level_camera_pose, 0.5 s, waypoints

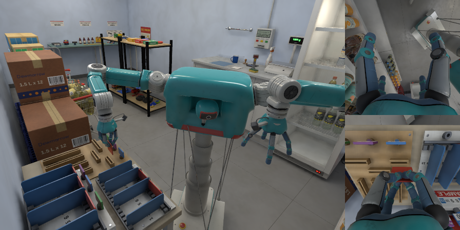R -274 535 760, 1 100 0, -10 0 -100, 3, tips 0 -7 121, 7 0 123, 0 9 122, -8 0 122. L 334 394 559, 0 100 0, -96 0 29, 126, tips 0 73 123, 73 0 123, 0 -73 123, -73 0 123. Base. Camera 1485, 1 45 89, 100 -3 0
R431634440501600500490500400003t500500500i500500500m500500500r500500500 L583598390500600500404500529126t500500500i500500500m500500500r500500500 B500500500

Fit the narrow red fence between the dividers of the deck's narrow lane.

R455628427500600499490499400000t500521484i466500470m500469473r532500472 L583599390
